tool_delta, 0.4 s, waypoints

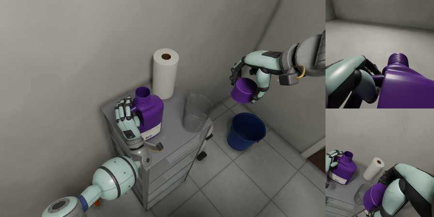R 238 400 364, 0 100 0, -44 0 90, 51, tips 16 11 125, 24 77 125, 6 76 125, -10 44 55. L -81 623 477, -8 -21 97, 44 87 23, 0, tips 14 -47 118, 23 -65 125, 3 -58 123, -13 -56 120. Camera 838, 5 81 59, 100 -6 0

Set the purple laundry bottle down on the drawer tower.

R501500500500500500485t501513499i500494500m500494499r500500500 L500496499500500500567t504553504i499487501m501483502r500481502
